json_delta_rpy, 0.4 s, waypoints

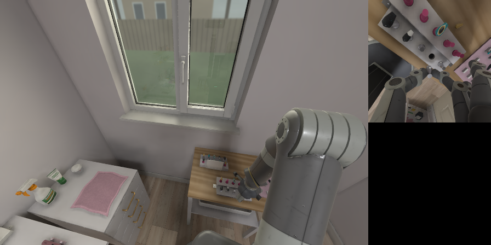R 446 -49 75, 14 -12 -98, 75 -63 18, 7, tips 0 -17 176, 30 100 174, 0 13 178, -30 100 174. Base. Camera 21 187 891, 74 28 -62, 35 -94 0

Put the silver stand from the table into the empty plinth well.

{"arm": {"position": {"x": 26.9, "y": 12.7, "z": -10.8}, "rotation": {"roll": -0.5, "pitch": -0.5, "yaw": -1.6}, "grip": 0.00, "thumb": {"thumb_x": 0.0, "thumb_y": 12.9, "thumb_z": -5.7}, "index": {"index_x": 0.0, "index_y": -1.2, "index_z": 0.7}, "middle": {"middle_x": 0.0, "middle_y": -21.0, "middle_z": -9.0}, "ring": {"ring_x": 0.0, "ring_y": -5.0, "ring_z": 2.3}}}
